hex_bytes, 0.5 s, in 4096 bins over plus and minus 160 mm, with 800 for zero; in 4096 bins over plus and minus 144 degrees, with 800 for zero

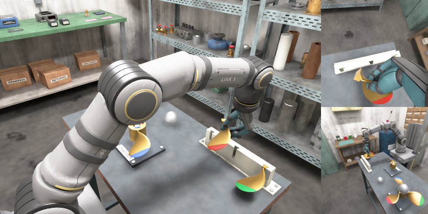R 192 432 556, -57 75 35, 74 65 -19, 3, tips 12 30 105, 18 45 105, 4 47 105. Base. Camera 589, 0 53 85, 100 1 0

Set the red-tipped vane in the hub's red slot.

958474A8386D6015C6FFF800800800800800800800800800800800800
